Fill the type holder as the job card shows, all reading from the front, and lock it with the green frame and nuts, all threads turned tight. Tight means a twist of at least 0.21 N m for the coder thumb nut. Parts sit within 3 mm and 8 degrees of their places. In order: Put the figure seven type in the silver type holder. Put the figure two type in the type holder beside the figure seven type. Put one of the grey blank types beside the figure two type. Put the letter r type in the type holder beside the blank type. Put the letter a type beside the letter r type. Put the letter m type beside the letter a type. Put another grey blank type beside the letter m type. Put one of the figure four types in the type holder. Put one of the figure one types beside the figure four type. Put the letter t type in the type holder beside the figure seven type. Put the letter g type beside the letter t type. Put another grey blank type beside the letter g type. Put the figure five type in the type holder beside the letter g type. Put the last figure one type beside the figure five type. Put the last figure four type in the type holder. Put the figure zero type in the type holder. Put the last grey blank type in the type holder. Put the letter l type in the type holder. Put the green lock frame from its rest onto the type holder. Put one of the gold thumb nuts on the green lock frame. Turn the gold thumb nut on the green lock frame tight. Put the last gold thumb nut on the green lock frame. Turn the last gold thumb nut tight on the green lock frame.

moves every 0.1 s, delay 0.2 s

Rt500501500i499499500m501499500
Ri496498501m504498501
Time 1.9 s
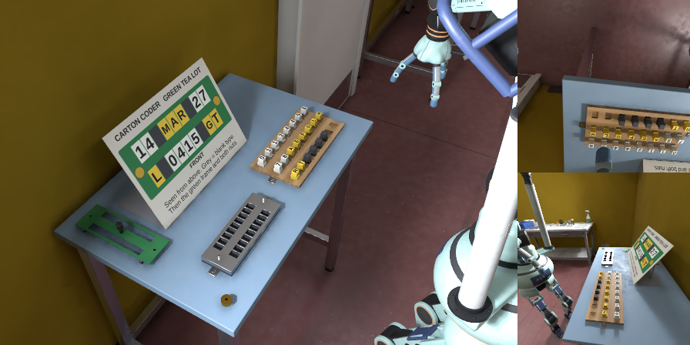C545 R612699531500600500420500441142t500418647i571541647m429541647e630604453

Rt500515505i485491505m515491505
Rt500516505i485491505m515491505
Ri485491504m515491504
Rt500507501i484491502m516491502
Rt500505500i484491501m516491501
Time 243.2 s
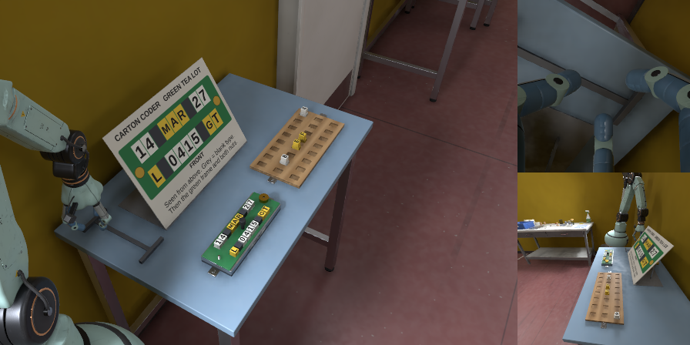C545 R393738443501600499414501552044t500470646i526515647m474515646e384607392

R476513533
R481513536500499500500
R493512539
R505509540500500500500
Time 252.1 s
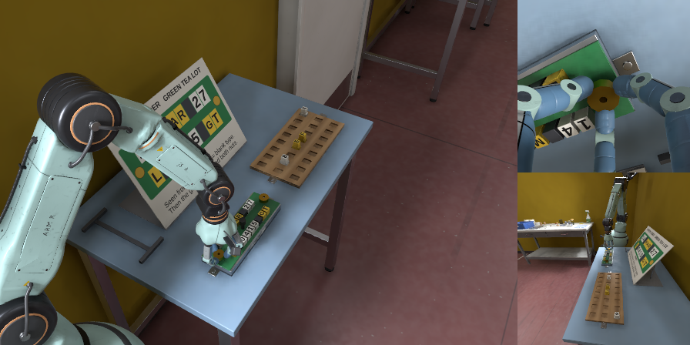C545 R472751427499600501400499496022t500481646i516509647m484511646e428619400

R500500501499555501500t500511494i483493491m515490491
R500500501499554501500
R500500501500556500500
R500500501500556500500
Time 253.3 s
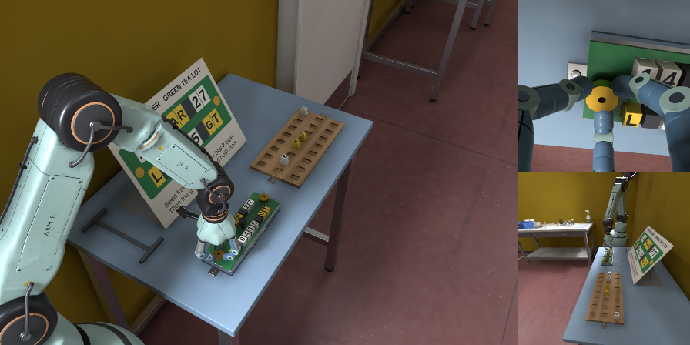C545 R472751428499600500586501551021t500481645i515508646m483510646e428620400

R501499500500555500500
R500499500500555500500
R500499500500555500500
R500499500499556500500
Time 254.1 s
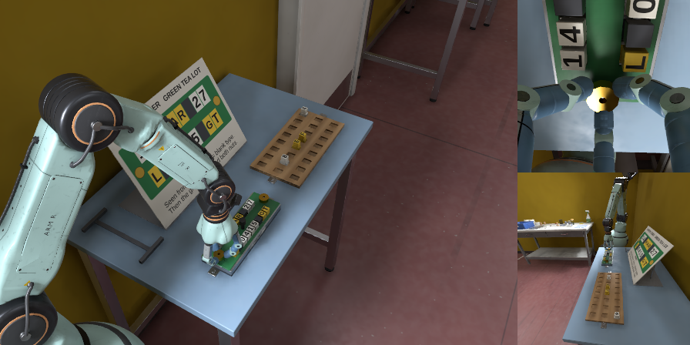C545 R473751428499600500542500409021t500482645i515509646m483510646e428620400

R500499500499555500500
R500499500500555500500
R500499500500551500500
R500499500500532500500
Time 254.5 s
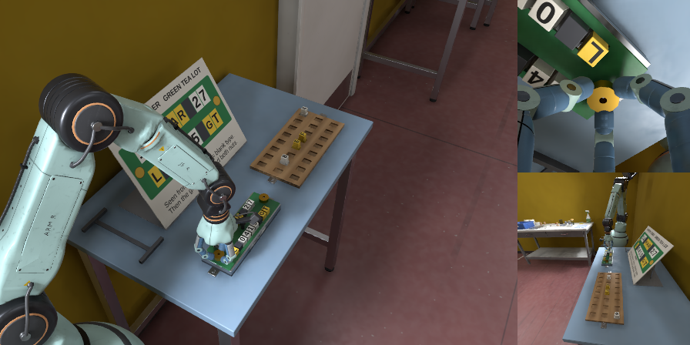C545 R473751428499600500459500409021t500482645i515509646m483510646e429620400

R500499500500511500500t499510496i484493492m516489491
hold
hold
R500499501500497500500t500508497i488495494m513492493
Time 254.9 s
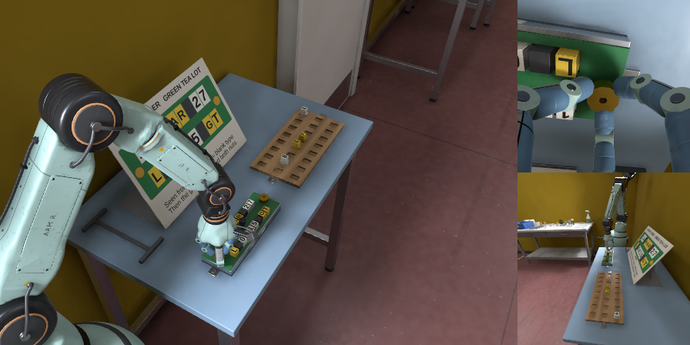C545 R473751427499600501421499439021t500482645i515509646m483510646e429620400

R500499501500491500500t500503499i496498498m505497498
R500497501500473500500t500499500i501500500m499501500
R500496501500454500500t500497500i502501500m498501500
R499496500501446500500
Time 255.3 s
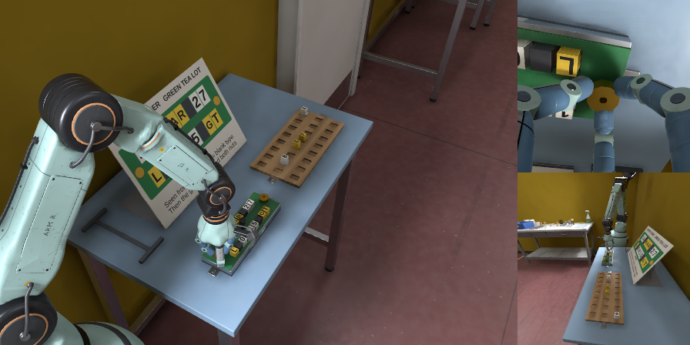C545 R473751427499600500425499434022t500481646i515510646m483510646e429620400

R499497500501445500500
R500498500501446500500t500501500
R500499501500446500500
R500500500500445500500t500501500i502501500
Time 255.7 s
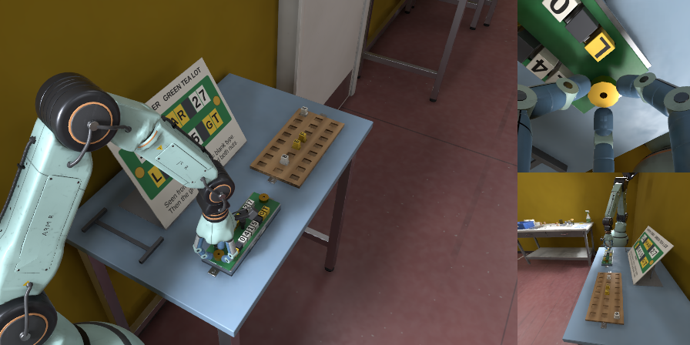C545 R473749428499600500491500400027t500478646i517511647m481511646e428619399

R500500500501445500500t500499500i503501500
R500500500501445500500t500498501m499501500
R500500500501446500500t500498501
R500500500500445500500t500498501
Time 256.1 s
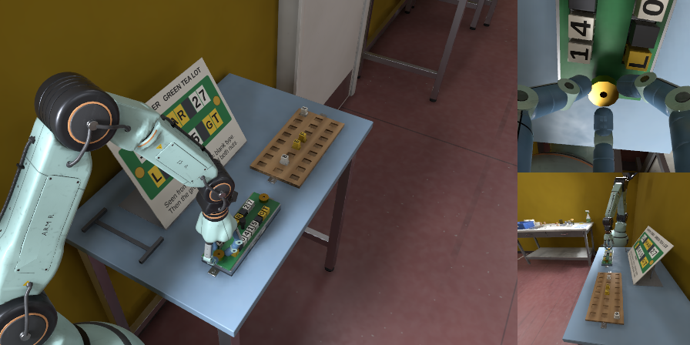C545 R473749428499600500568501427027t500479646i518511647m481511646e427619399

R500500500500446500500
R500500500501446500500
R500500500501445500500
R500500500500446500500
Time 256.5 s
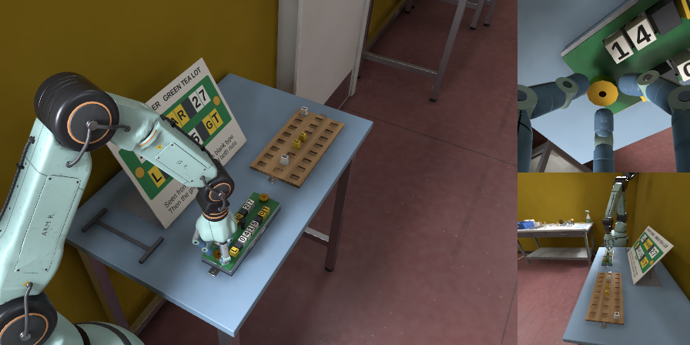C545 R473749428499600500600501500030t500477647i520512647m480512646e427619399

R500500500500445500500
R500500500500445500500
R500499500500446500500
R500499500500445500500
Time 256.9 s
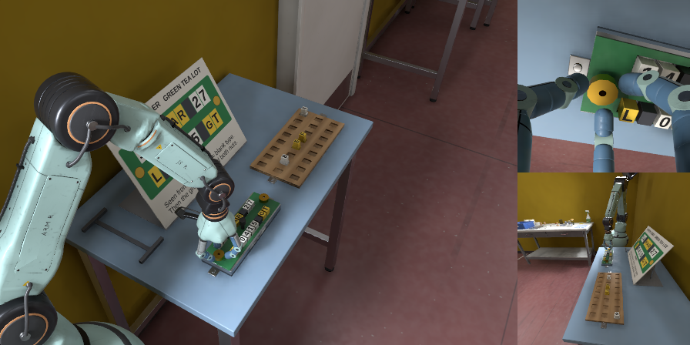C545 R473749428499600500566500575031t500477647i520512647m480512646e427619399

R500500500501445500500
R500500500501444500500
R500500500500446500500
R500500500500445500500
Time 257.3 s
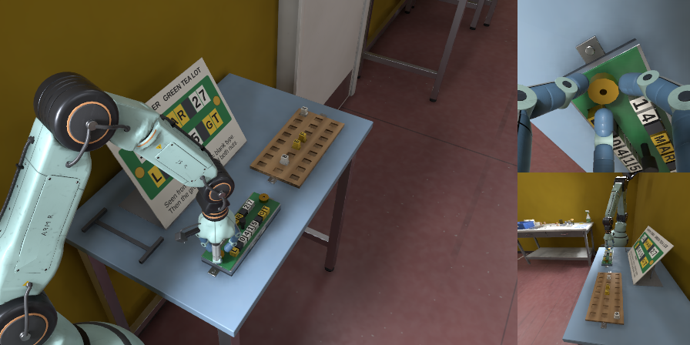C545 R473749428499600501488499599031t500477647i520512647m480512646e427619399

R500500500500445500500
R500502500501446500500
R499503500501445500500
R500503500500445500500
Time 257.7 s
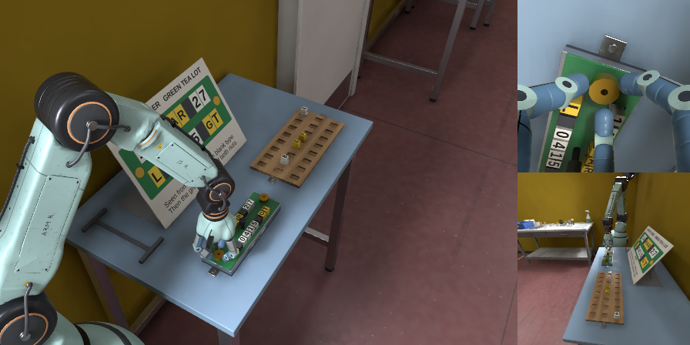C545 R473749428499600500419499558031t500477647i520512647m480512646e427619399

R500503500500449500500
R500502500501468500500
hold
hold
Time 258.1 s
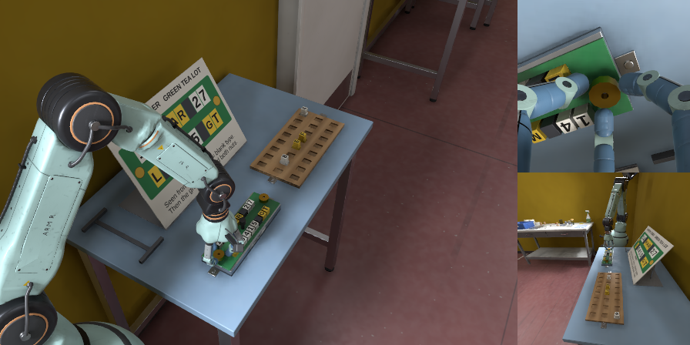C545 R472750428499600500402499480031t500477647i520512647m480512646e428619400

hold
R500500500500502500500t500505500i496497500m504498500
R500500500500504500500
R500500500500508500500t500506500i496497500
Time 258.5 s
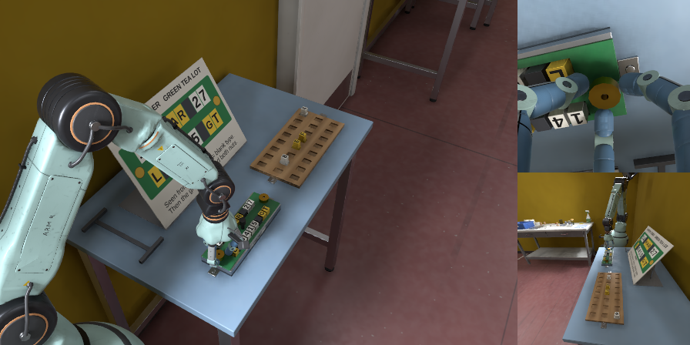C545 R472750428499600501404499472031t500477647i520512647m480512646e428619400

R500500500500515500500t500501500i499500500m504498501
R499500500499533500500t500503498i496498498m502498499
R499500500499550500500t500508496i489495495m508494496
R500500500499556500500t500514493i483492491m513491491
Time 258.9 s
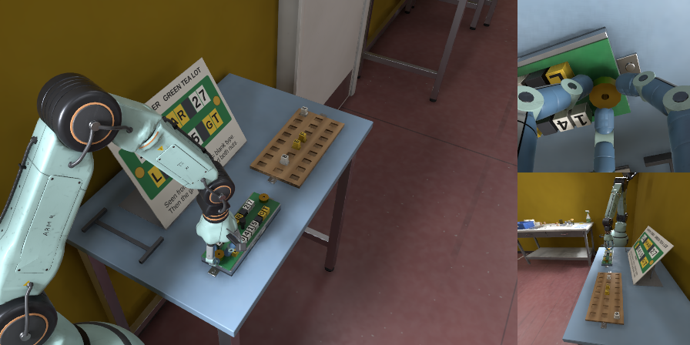C545 R473750428499600501401499485024t500481647i518510647m483510647e428619400

R500500500500557500500t500515493i482491490m514491491
R500500500500557500500i483491491m514492492
R500499500499557500500
R500499501499559500500
